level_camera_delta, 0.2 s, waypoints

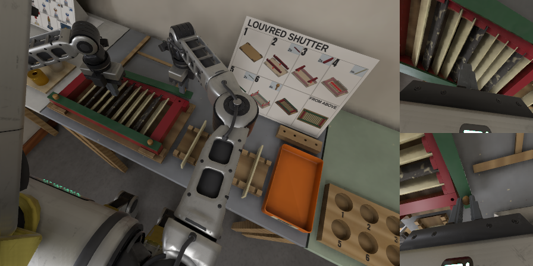R -28 543 466, 0 100 0, 43 0 90, 16. L -269 533 427, 0 100 1, 98 0 -18, 0. Base. Camera 1486, 5 89 46, 100 -6 0

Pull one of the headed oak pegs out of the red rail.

R504510512500500500484 L477503452499500500500 B500500500
